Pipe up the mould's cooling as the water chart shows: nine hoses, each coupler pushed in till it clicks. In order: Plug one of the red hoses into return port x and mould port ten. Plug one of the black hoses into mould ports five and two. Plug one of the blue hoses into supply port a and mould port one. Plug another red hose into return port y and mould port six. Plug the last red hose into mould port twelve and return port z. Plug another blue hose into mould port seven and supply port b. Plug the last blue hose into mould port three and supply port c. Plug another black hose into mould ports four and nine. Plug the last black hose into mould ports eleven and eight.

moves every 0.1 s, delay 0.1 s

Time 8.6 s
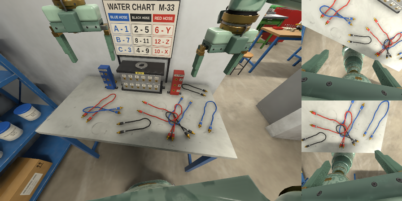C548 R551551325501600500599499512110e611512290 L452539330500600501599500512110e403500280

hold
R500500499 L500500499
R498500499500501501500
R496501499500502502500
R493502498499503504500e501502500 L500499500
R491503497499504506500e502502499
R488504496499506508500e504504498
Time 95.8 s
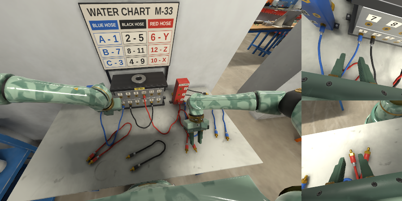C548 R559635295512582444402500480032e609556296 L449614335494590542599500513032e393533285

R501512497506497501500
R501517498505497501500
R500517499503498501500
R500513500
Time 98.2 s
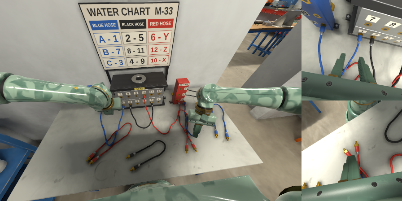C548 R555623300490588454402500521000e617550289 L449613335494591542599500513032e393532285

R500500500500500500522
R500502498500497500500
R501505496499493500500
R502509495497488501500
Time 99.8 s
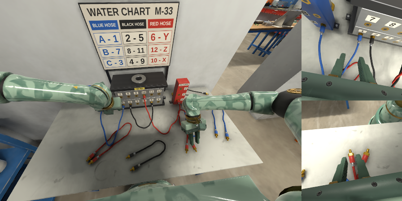C548 R557635295518582445405500469022e606558298 L449613335494591542599500513032e393532285

R503513497507500502500
R503517498507500502500
R502518499
R500514500
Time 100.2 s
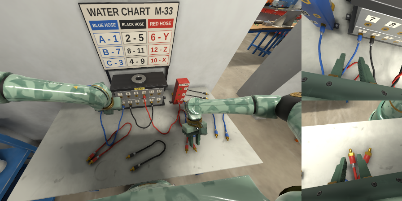C548 R558640295516586451405500469026e609560295 L449613335494591542599500513032e393532285

R499508500
hold
R500500500
R500500500501500500474
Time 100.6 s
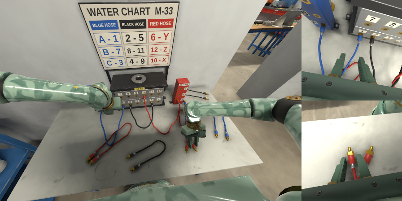C548 R558644294516586452405500469026e608563295 L449613335494591542599500513032e393532285

hold
hold
hold
hold
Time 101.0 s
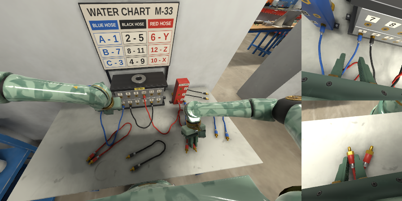C548 R558644295516587453405501469014e608563295 L449613335494591542599500513032e393532285

hold
R500491501500502500500
R500481503500505500500
R498473506501510501500
R497470509501516501500
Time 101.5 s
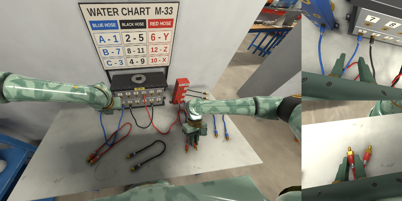C548 R558639295513587453403501474014e609560294 L449613335494591542599500513032e393532285

R496467513501521500500
R496467515501523500500
R495467517501524500500
R495469517501525500500
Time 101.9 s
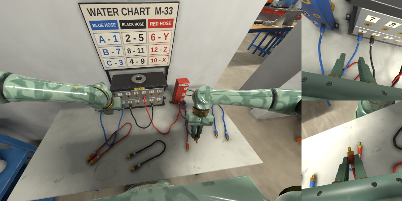C548 R556626301498588453400500504014e614553292 L449613335494591542599500513032e393532285

R496470517501525500500e509482493
R496470517501525499500 L500498500
R496470517502524499500 L501495499
R496471517502525499500 L503491498499499500500
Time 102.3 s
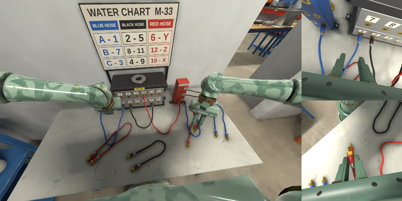C548 R554613308482589458408501540014e618546289 L449613335494591542599500513032e393532285

R497471517501525499500 L509490495496496499500
R497470517501524499500 L514492492493493499500
R497469517501524499500 L518494490492492499500
R497468517501524499500 L521496488491491498500
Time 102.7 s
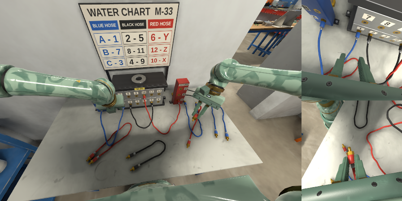C548 R553601316471590469428500570014e622541285 L454609333493593535598500520032e396529287

R498467517501524498500 L522498488491490497500
R498467517501524498500 L522499488491490497500
R498466516501524498500 L522500488491491497500
R498465516501524498500 L522500488491491496500
